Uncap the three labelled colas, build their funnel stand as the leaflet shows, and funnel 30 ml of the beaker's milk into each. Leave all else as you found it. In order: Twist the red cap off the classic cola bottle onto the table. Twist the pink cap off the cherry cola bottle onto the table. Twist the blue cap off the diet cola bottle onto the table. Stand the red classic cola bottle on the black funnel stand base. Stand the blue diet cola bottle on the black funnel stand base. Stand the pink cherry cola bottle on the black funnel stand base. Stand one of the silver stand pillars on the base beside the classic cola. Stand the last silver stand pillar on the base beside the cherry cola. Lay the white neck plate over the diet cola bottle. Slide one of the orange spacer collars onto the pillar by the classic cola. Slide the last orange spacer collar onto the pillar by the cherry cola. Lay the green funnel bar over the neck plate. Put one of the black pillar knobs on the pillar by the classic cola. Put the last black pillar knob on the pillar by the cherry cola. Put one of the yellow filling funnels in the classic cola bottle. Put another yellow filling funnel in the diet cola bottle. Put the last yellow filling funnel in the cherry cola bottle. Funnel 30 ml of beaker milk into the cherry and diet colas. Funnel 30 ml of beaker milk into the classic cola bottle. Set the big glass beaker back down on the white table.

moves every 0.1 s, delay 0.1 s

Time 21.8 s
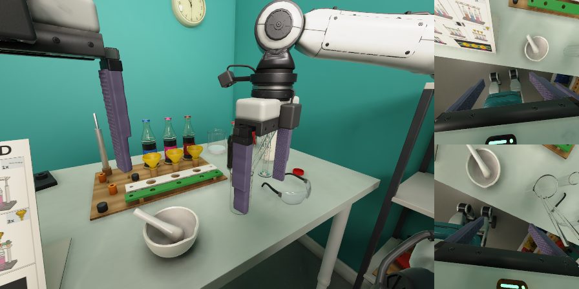C519 R520547323500600500569500572128e590494300 L456524289500600500569500572128e450478217 E453519

hold
R500498500 L500498500
R500494500e500494500 L500494500e500494500
R500489500e500488500 L500489500e500488500
R500484500e500483500 L500484500e500483500
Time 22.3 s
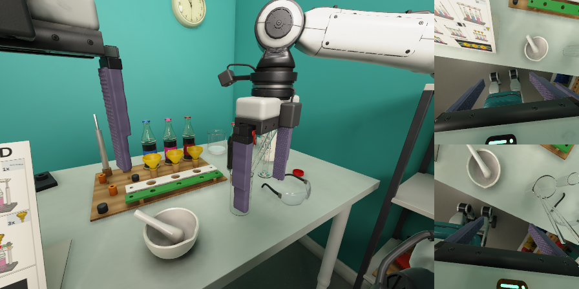C519 R520547323500600500569500572128e590494300 L456524289500600500569500572128e450478217 E453519

R500480500e500481500 L500480500e500481500
R500475500e499478499 L500476500e500481502
R500476500e499479499 L500476500e500481502
R500479500e500480500 L500479500e500480501
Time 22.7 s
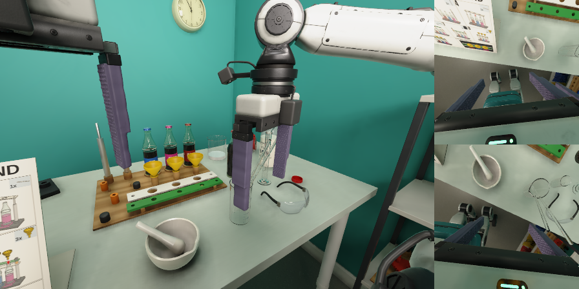C519 R520546323500600500569500572128e590494299 L456522289500600500569500572128e450479218 E453519

R500481500e500480500 L500481500e500480500
R500481500e500480500 L500481500e500480500
R500480500e500480500 L500479500e500480500
R500480500e500480500 L500480500e500479500
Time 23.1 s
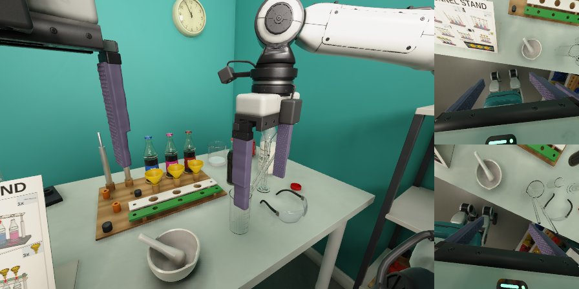C519 R520546323500600500569500572128e590494299 L456522289500600500569500572128e450479218 E453519

R500480500e500480500 L500481500e500479500
R500480500e500480500 L500480500e500480500
R500481500e500481500 L500480500e500480500
R500481500e500481500 L500481500e500480500
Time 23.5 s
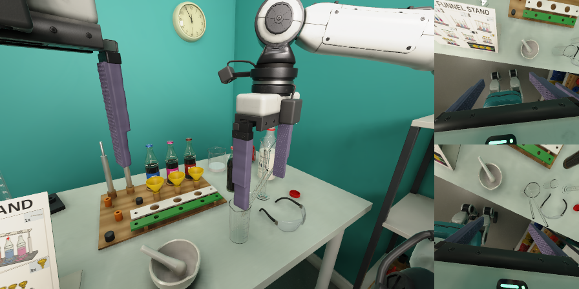C519 R520546323500600500569500572128e590494299 L456522289500600500569500572128e450479218 E453519

R500481500e500481500 L500481500e500480500
R500481500e500481500 L500481500e500480500
R500480500e500480500 L500480500e500480500
R500479500e500480500 L500479500e500480500
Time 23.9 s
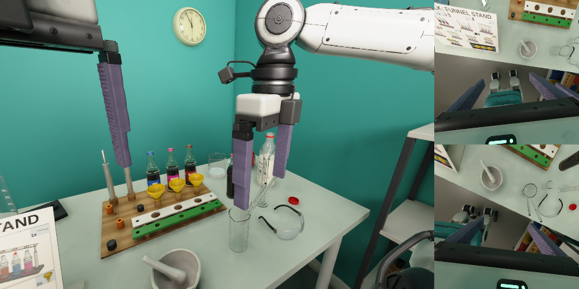C519 R520546323500600500569500572128e590494299 L456522289500600500569500572128e450479218 E453519

R500480500e500480500 L500480500e500480500
R500481500e500480500 L500481500e500480500
R500483500e501481501 L500483500e500479499
R500488500e501483502 L500488500e499479497
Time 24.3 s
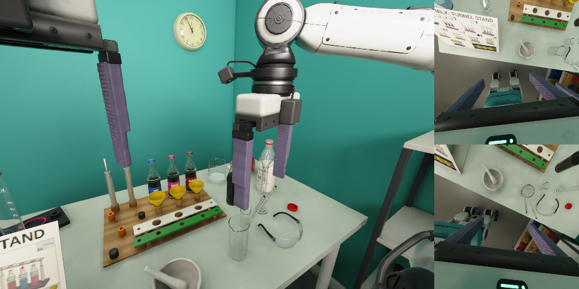C519 R520546323500600500569500572128e590494299 L456523289500600500569500572128e450478218 E453519

R500493500e501490501 L500493500e499487498
hold
hold
E501500
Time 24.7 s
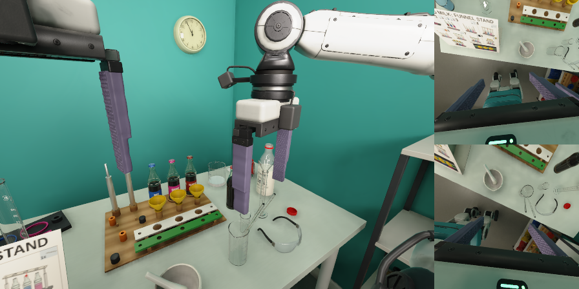C519 R520548323500600500569500572128e590494300 L456524289500600500569500572128e450478217 E453519

E515504
E543512
R500500500 E577521
E607529
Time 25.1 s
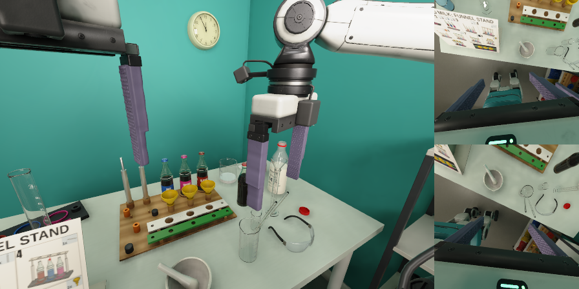C522 R535546318500600500579500561128e601493285 L466523295500600500579500561128e449477225 E462521

E625533
L500500500 E627534
E612530
E584522
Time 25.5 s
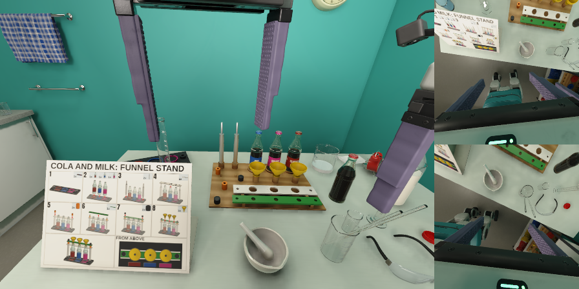C530 R577543287500600500599500512128e617490225 L506520302500600500599500512128e456474250 E492529

hold
hold
hold
hold
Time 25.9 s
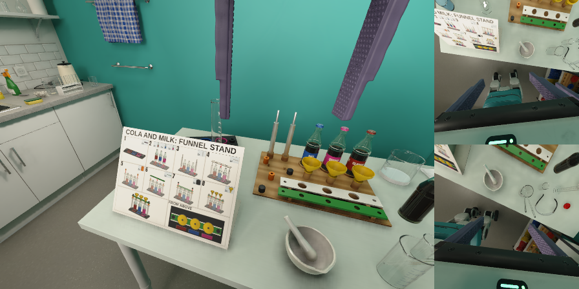C532 R586542273500600500600500495128e615489205 L518519300500600500600500496128e460473257 E502532

hold
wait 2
B499500498
B493500490
B483500477
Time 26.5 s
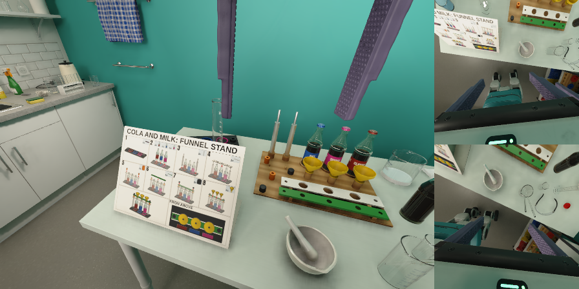C532 R586542273500600500600500495128e615489204 L518519300500600500600500495128e460472256 E502532

L501499497 B472501462
R501499496 B462502449
L501499497 B455502440
R500499498 B451503433
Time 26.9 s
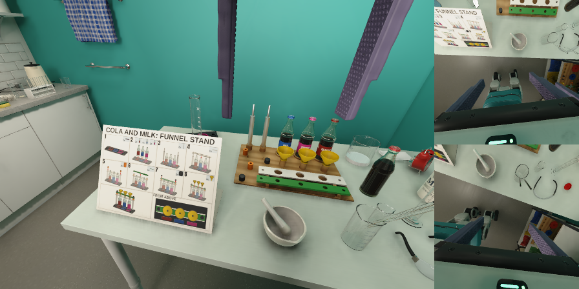C532 R586542273500600500600500495128e615489205 L519518299500600500600500495128e460473257 E502532

B448504430
R500500499 L500500500 B448504429
B451503432
B455502438
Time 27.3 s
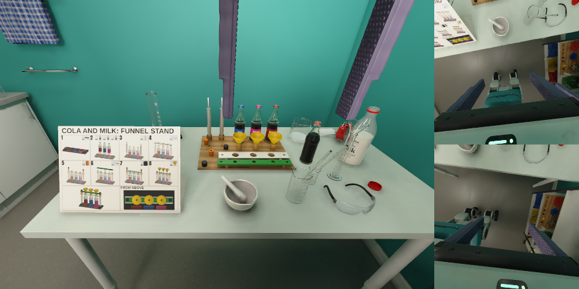C532 R586542273500600500600500495128e615489205 L519518300500600500600500495128e461473258 E502532

B462502447
B470502459
R498500502 L498500502 B480501473
B491500487
